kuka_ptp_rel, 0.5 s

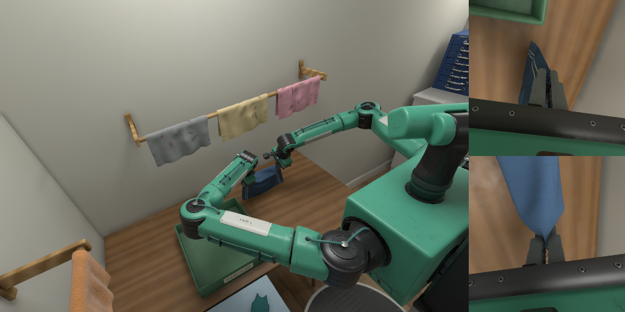R joints 95 17 -102 90 74 -74 -12, 665 -5 920, 35 0 -94, 94 -2 35, 5. L joints 93 42 -100 100 72 -71 -28, 670 200 919, 35 -1 -94, 94 -2 35, 4. Torso joints 596. Base. Camera -103 559 1730, 74 -32 -60, -48 -87 -13

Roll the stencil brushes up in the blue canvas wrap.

R: PTP_REL {A1 -0.88, A2 -0.29, A3 0.02, A4 -0.81, A5 0.89, A6 -0.11, A7 -0.76}
R: GRIP(3.0)
L: PTP_REL {A1 -0.75, A2 -0.39, A3 -0.01, A4 -1.07, A5 1.20, A6 0.03, A7 -1.43}
L: GRIP(1.9)
